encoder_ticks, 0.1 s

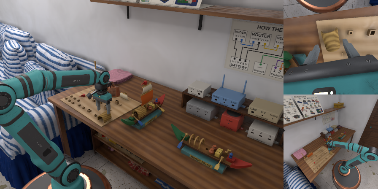R joints -7 -25 132 0 73 -2, 389 43 857, 0 0 -100, -16 99 1, 69. Base. Camera -299 -938 1609, 63 61 -48, 69 -73 -1
1966,1768,3547,2051,2878,2022,69,0,0,2048

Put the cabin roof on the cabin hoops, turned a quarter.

1964,1775,3561,2051,2857,2024,69,0,0,2048
